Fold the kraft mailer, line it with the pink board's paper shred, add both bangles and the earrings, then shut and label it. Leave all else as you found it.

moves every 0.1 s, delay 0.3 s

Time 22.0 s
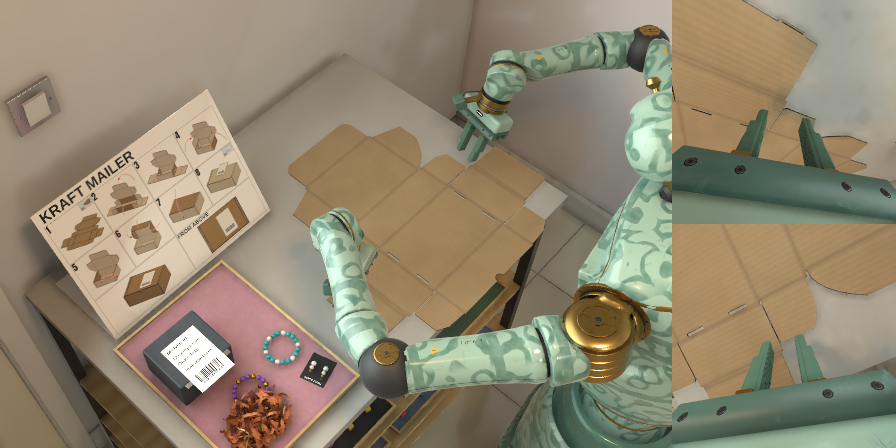C554 R571858549469592478443501582028e657804575 L515857481517591537415494552042e523800389

R473499451493494509500 L547497490515508498500
R473499452493495509508 L547497489514508498515
R474500452493495509500 L548497490515508498500
R475499452493494509507 L548497490515508498513
R475500454494495508500 L545499490514508499500
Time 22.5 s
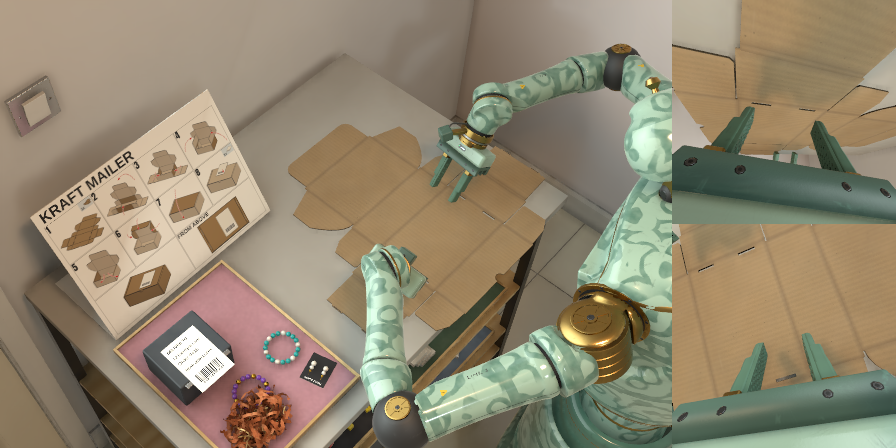C554 R556858522459583462434502575053e644813569 L541856476524579557423480561085e529805372

R478502460494496507500 L539503491512507499500
R487508475496497505500 L525515495507504499500e505507494
R496514492 L509527499
R500517500 L502526501501501499500
R500515501 L501518499
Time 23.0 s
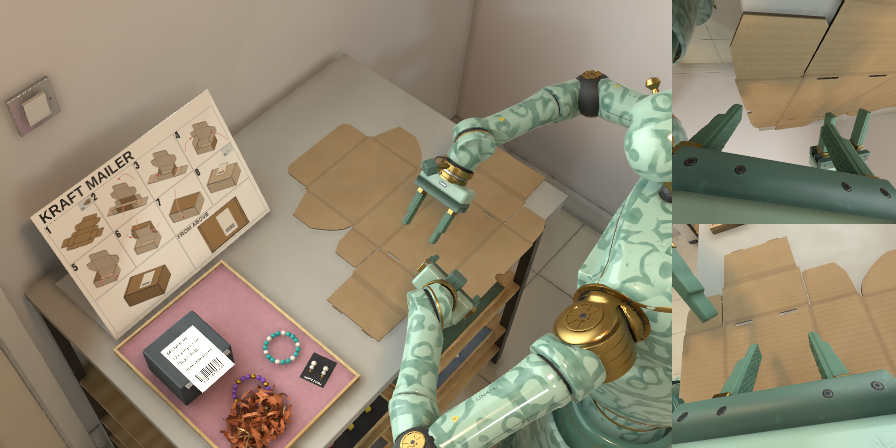C554 R543859498452572449427501569060e633821560 L563857471534563570431466564100e535809363

R501509500 L501508499500500500500
hold
L500500500
hold
R501503500 L499500500
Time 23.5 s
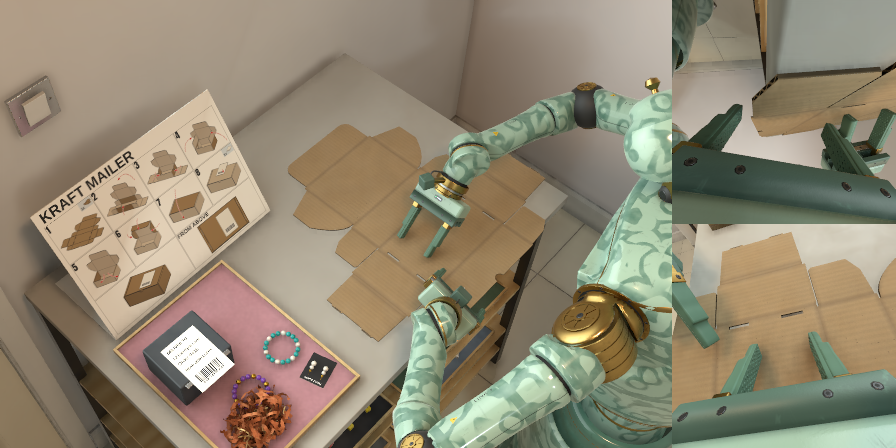C554 R542865498451570448427500569060e634824558 L564867471535561571431466564100e535812364

R501505500 L494499505
R501506500 L490498509
R501507500 L492495507
L497490503
L498485502501500499500
L498482502503501498500
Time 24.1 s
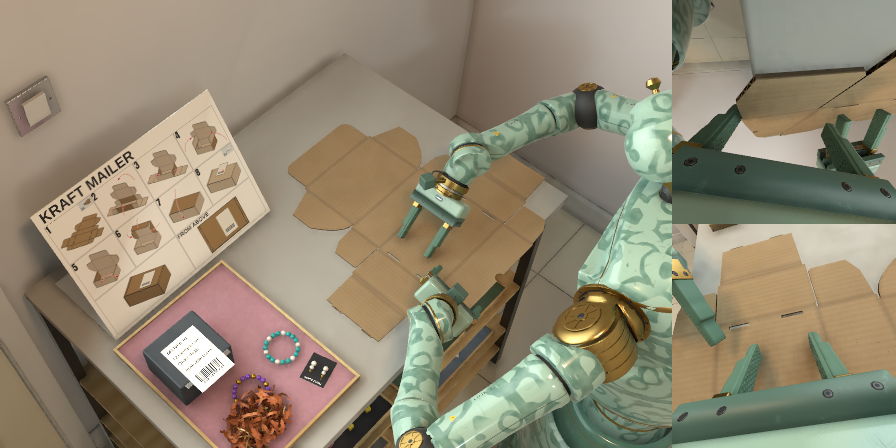C554 R542865498451570448427500569060e634825558 L562866473535562571431466564100e534812366

L496480503505502497500
L495479504506502497490
L494480505507502497500
L495483505507502497474
L497489503506503496500
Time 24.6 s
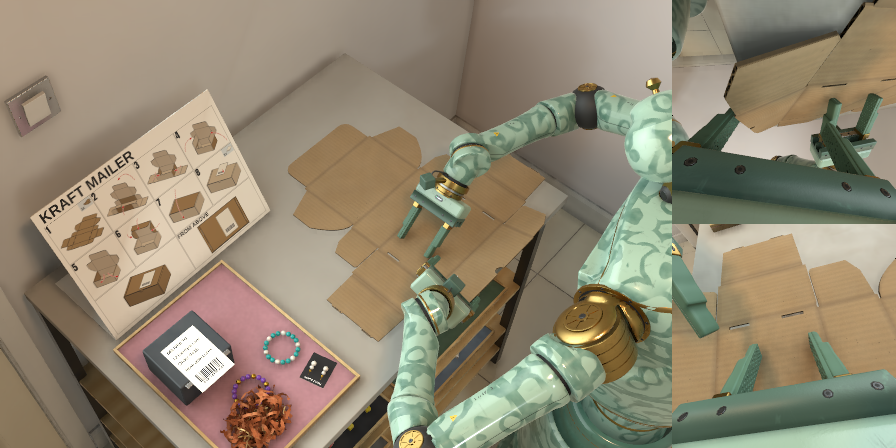C554 R542865498451570448427500568060e634825558 L561858474539557573431465564101e534810364

L497495502505502496469
L499500500503501497500
L501503499500500498462
L502504498
L502503498499499499500
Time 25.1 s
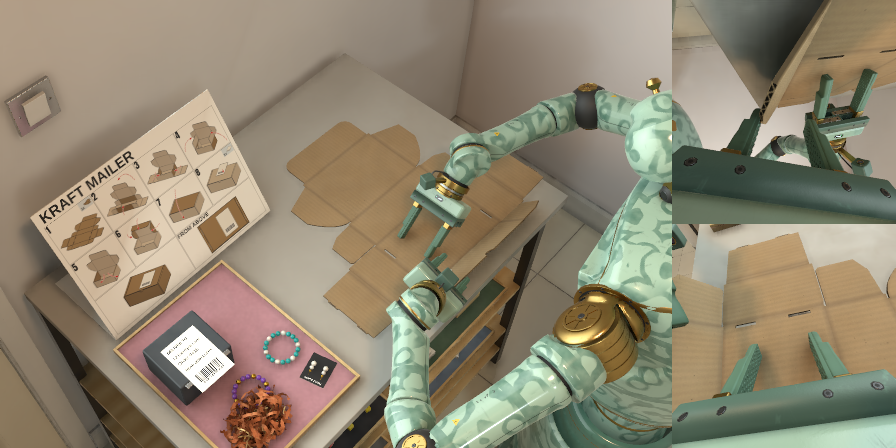C554 R542865498451570448427500568060e634825558 L560852475545547576432463564037e535811363

L502503498498500498500
L501503498498500498500
L501502499
hold
hold
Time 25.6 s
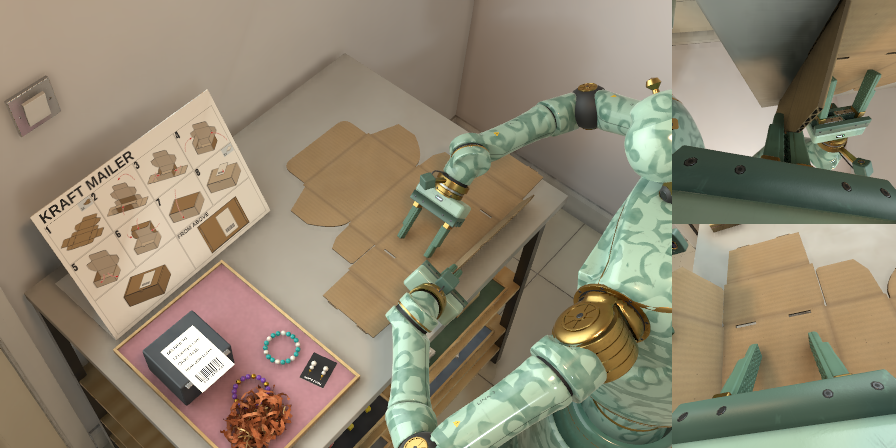C554 R542865498451570448427500568060e634825558 L560852475546546576432464564004e536811363

L500502499503500503510
L499502500507500507500
L496502502505501506500
L493503504
L493501504498500498500
L495499503496500495486
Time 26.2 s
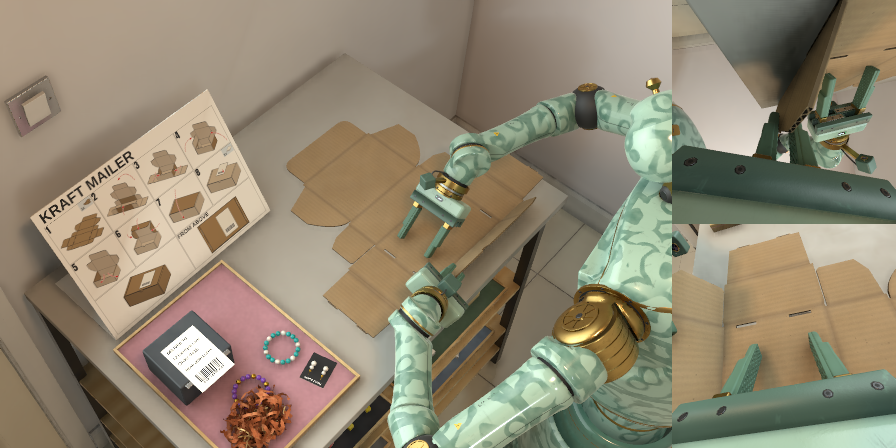C554 R542865498451570448427500568060e634825558 L560853474543544578435455561014e537812362

L495498503494500494500
L495498504494499495500
L497498503497499497500
L498499502499499499500
L498499501
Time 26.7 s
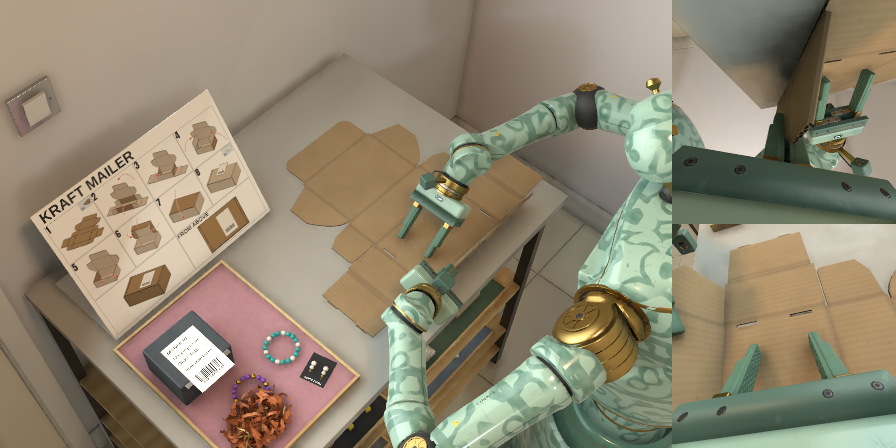C554 R542865498451570448427500568060e634825558 L558853476547547575433464565003e535812365

hold
hold
R498490514 L495498504494499493500e494496509
R496474527500501498500 L491497508486499486500
R499467532497503498500 L490498510481500481500
R507472530494504496500 L490500510479500478500
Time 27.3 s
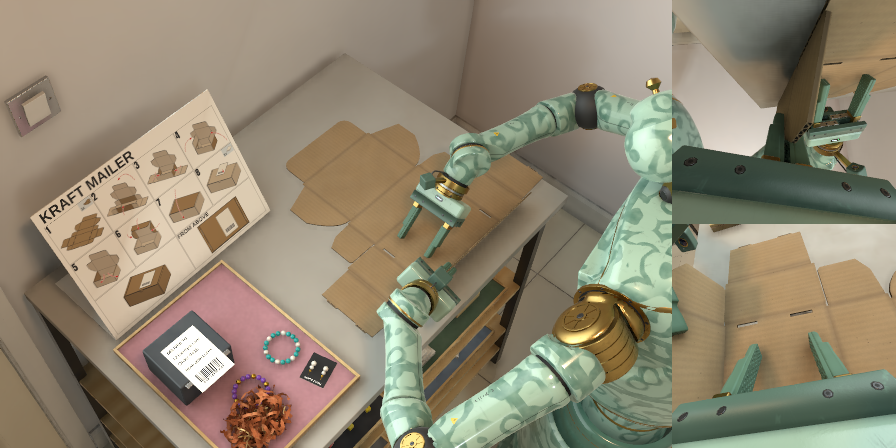C554 R543865498451570448427500568060e634824559 L558853476549547574432468566003e534812367

R515480528490504494500 L490501511477499477500
R521487527487505492500 L490503511477499477500
R523489526486506491500 L490505511478500477500
R523489526486506491500 L490507510478500478500
R523489526485506491500 L491508510479499479500
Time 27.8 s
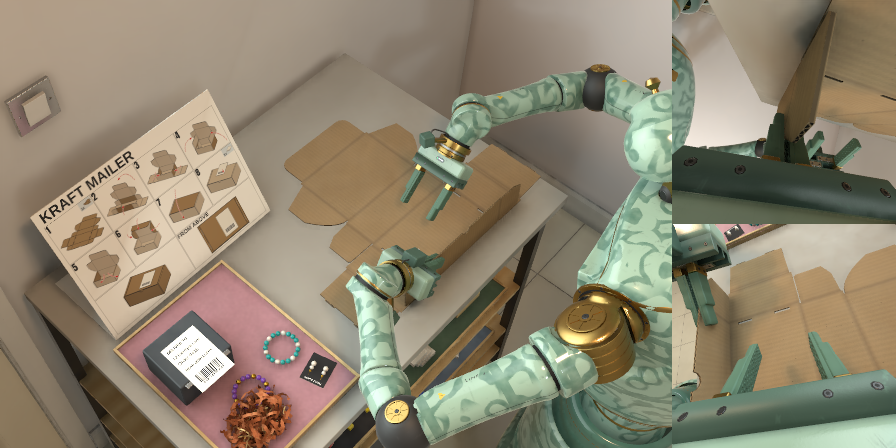C554 R546851515453568443432514572060e643817567 L551852482568549555429521568003e527813384

R523489526485506491500 L493509509479499479500
R523489526486506491500 L494509507482500482500
R523489526486506491500 L496508505486500486500
R523489526485506492500 L498506502491500492500
R522489527485506492500
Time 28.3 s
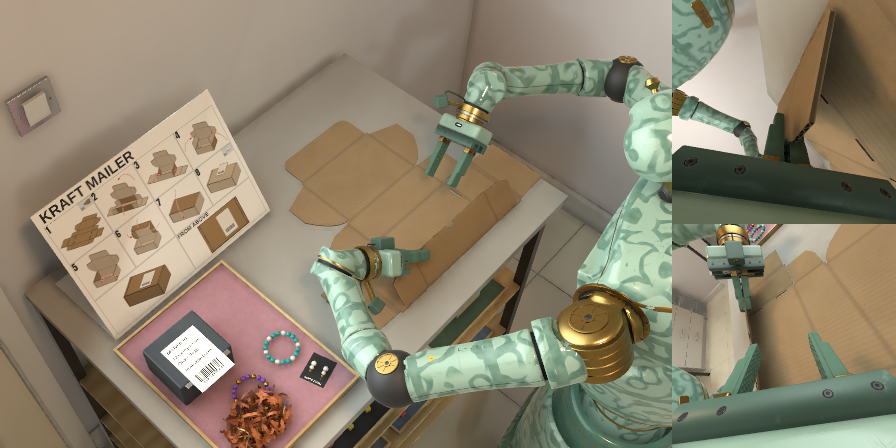C554 R559845530456558432446544572060e656817571 L546856487586535538450572548003e526816405

R522489527485506491500 L502504499499501498500
R522488527485505491497
R522489527486505491500 L502503498500502499500
R521489527486506491500
R516492524486506491500 L503503498
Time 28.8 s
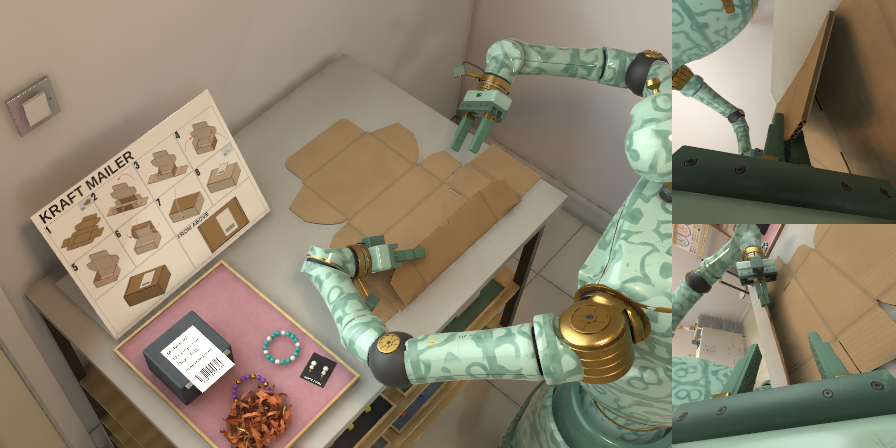C554 R571839544455545422464570561060e667815573 L545857488589530535457581540004e527817408

R510496520486506491500 L504503498500502499500
R501502514486506491500
R495507509485506491500 L503504499499502499500
R491509507486506492500 L503504498
R490509508486506492500 L504503498500502499500
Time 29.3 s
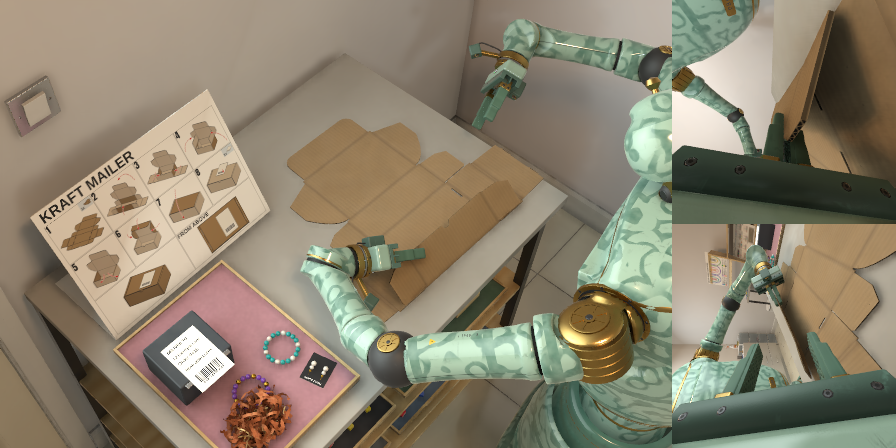C554 R580835558452531418484589542057e671814573 L545857488589531533457580541004e527816409

R491509508486506491500
R491509507486506491500 L503503498500502499500
R491509508486507491500 L503503498500502499500
R491509508486507491500 L504503498
R491509508486506492500 L504503498500502499500
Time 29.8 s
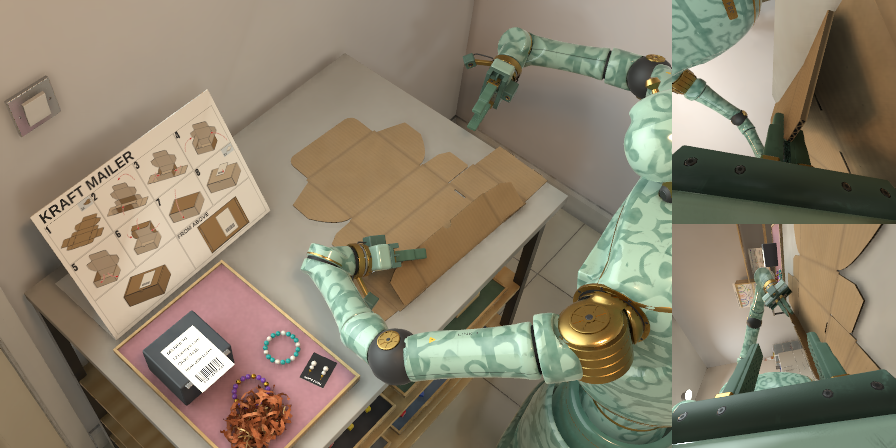C554 R575840562447516417503599517057e665819571 L546857488590531532458581542004e527816410

R491509508487506492500
R494506505492504495500 L503503498500502499500
hold
L503503498
hold
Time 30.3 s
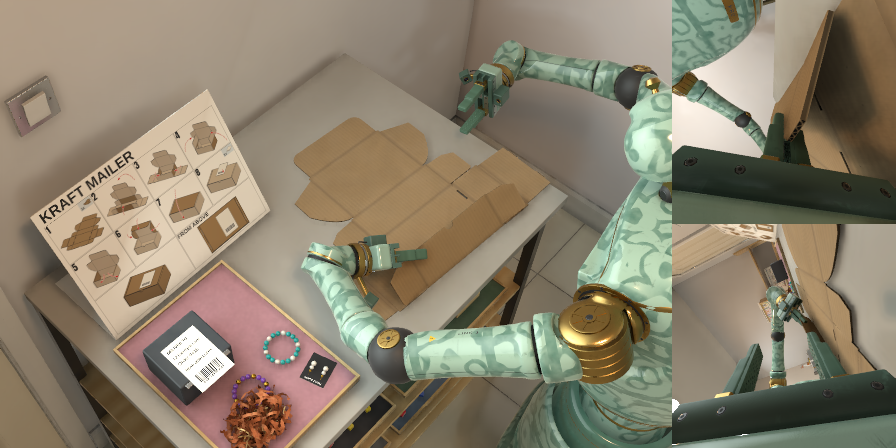C554 R570845567439504421519598490057e660823569 L546857488590530530458580543004e527816410

L504503498499502499500
hold
L503503498
hold
L502503498500501499500
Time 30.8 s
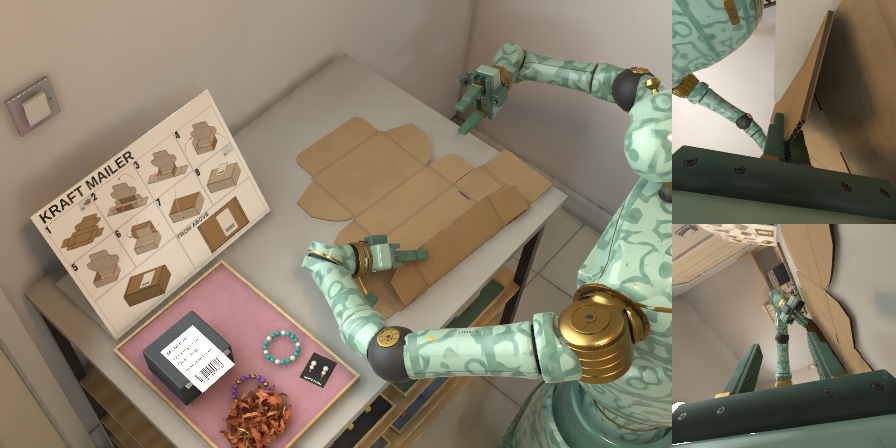C554 R570845567439503421519598489057e660824569 L547857487591531529459581543004e527816411

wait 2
R500502500 L505500496507501506500
R500504500 L507496493515501513500
R500505499 L508493491520500517500
R501505499 L508491490522500520500e498491460
R501505500 L509492488524500522500e500491458
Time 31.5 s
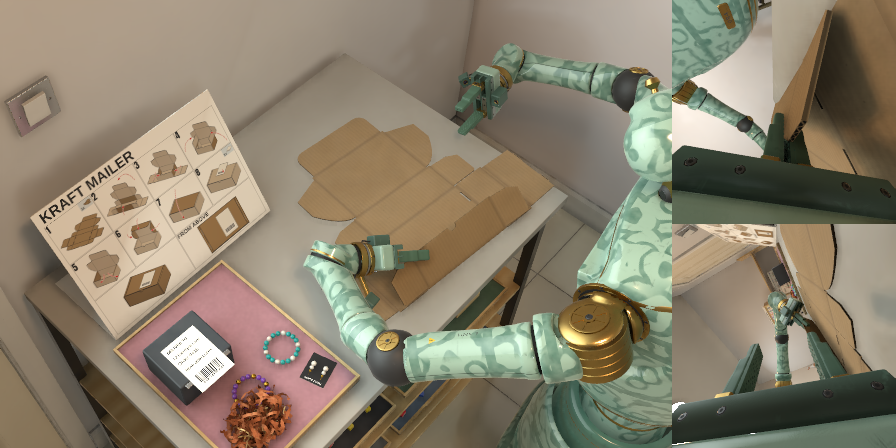C554 R570846567439503421519598489057e659824568 L548856486588535532453571552003e526815405

R500505500 L510493488524500522500
R500505499 L509491488522501519500
R500506500 L508487489519501517500
R500506500 L507480491517500513500
R500504500 L505475493514500509500
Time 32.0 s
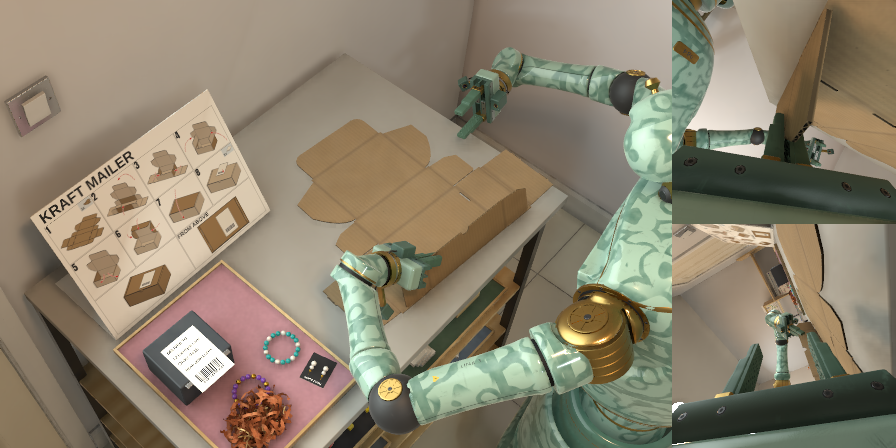C554 R570849567439503421519598489057e658825568 L553852481571549550434522572003e527812383

L500469495510500505500
L497465498507500501500
R500500499 L495466500503500498500
L493470501501500497500
L495481501
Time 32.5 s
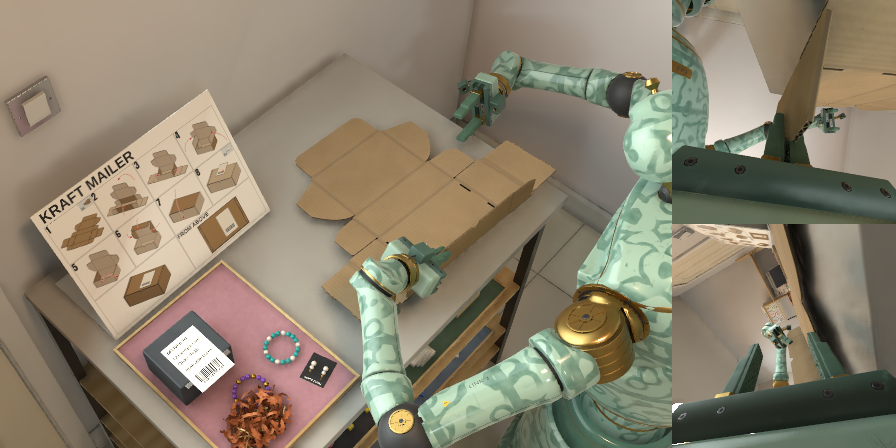C554 R570851567439503421519598489057e657826567 L554838478564546562432495574003e529807372

L499494500500500499500
hold
R501499500
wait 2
R490500486500500500497
R480501472500500500495
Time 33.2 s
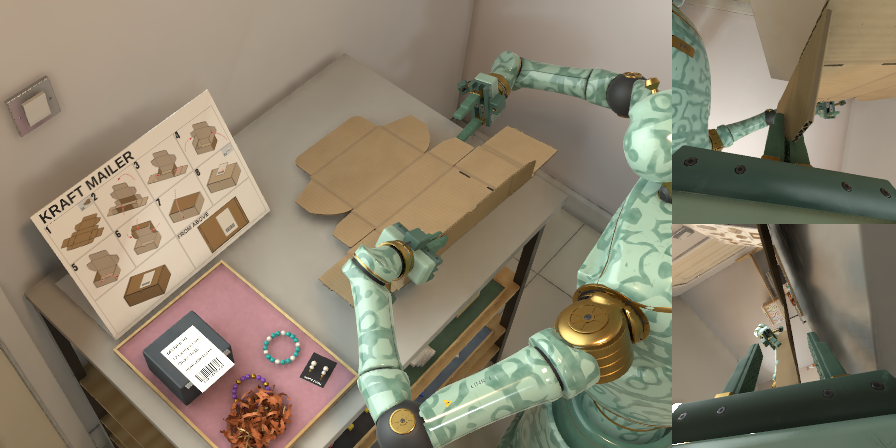C554 R570851567439503421519598489057e657826567 L552829478565544562432497574003e529805373

R477501468
R477501468
R477501468 L501499500500500499500
R478500471
R487500482e494501497
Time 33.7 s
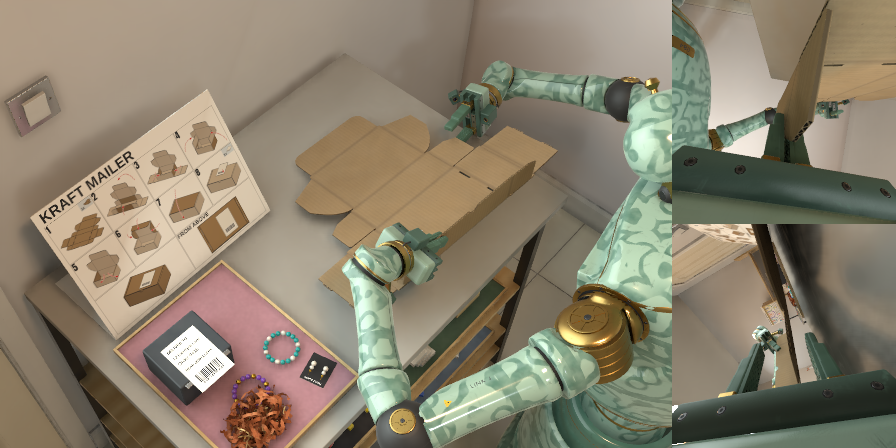C554 R562851556439503421519598489052e655829565 L552830478565544562432497574003e529805373

R497500494500501500497
R501500499500500500497
R500500500500500500460
R500499500500500500460
R500499500500500500481
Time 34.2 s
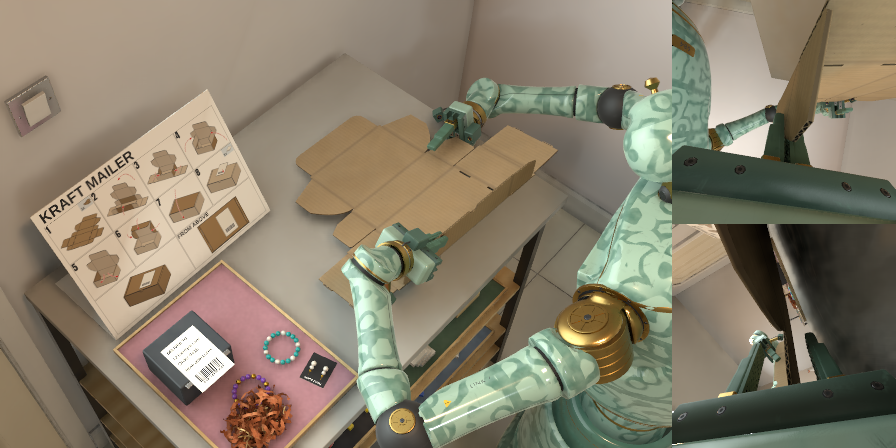C554 R554852546438503421519598489049e653830563 L552829478565544562432497574003e529805373

hold
hold
hold
hold
hold
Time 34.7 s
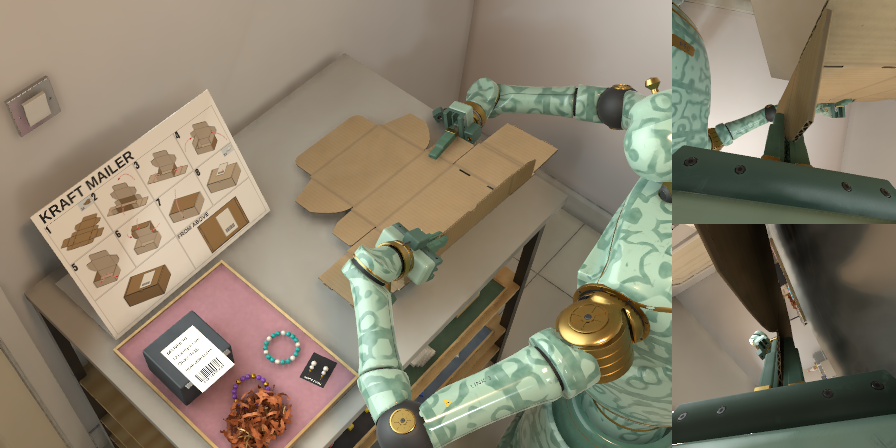C554 R554852546439503421519598489002e652830563 L552829478565544562432497573003e529805373

R500498499504499504500 L502502499
R500497499510498509500 L504505499500499501500
R499497498515496515500 L507509498500498501500
R499498496519495520500 L509513497500497502500
R500500494522495524500 L510517497500497502500
R502502493523494526500 L512520497501496502500
R504504492525493528500 L513522498501495502500
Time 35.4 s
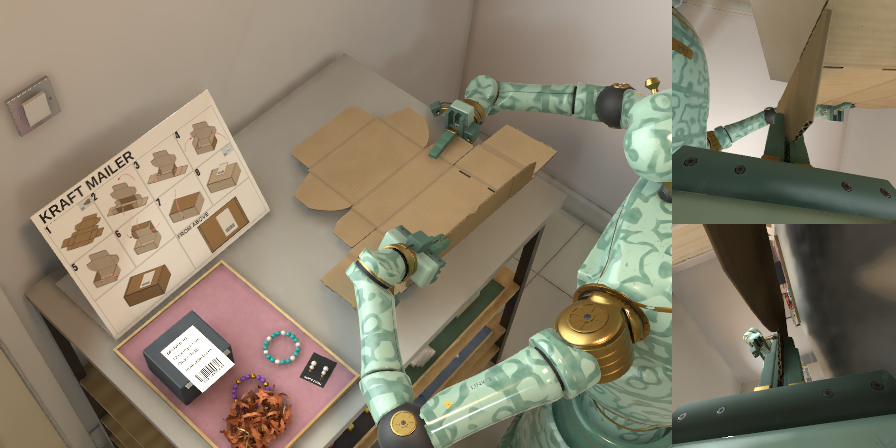C554 R554851545441506419502600506002e651829563 L554833477563545563430496572003e530806370

R505504490525493530500 L512522498500495502500
R506505489524494530500 L512521498500495502500e503502495
R507505488523494530500 L511519499500495502500
R508504488522494529500 L509515499500495501500
R508503488521495527500 L508511500500496500500
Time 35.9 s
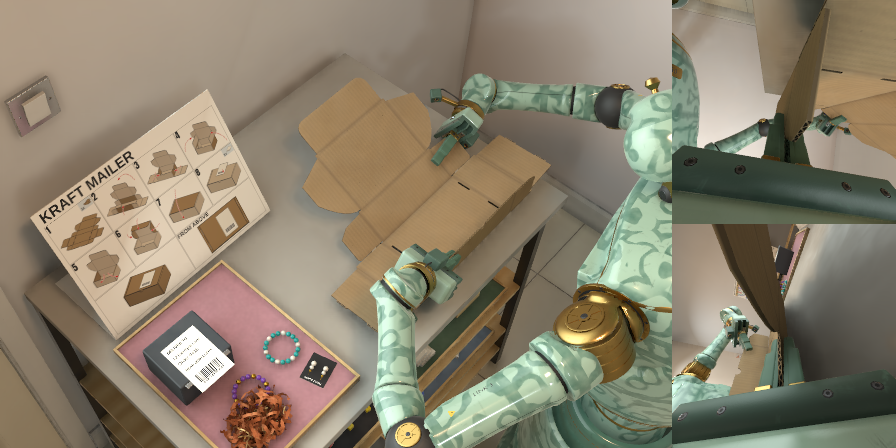C554 R555852541445513418452576544002e653831563 L560845476554549568424493565003e532808367

R508501489518496524500 L506507500500497500500
R508501490516497521500 L504504500500497500510
R507501493511498515500 L502502501
R505501496507499510500 L501501501500500500513
R504500497505500508500 L500500500
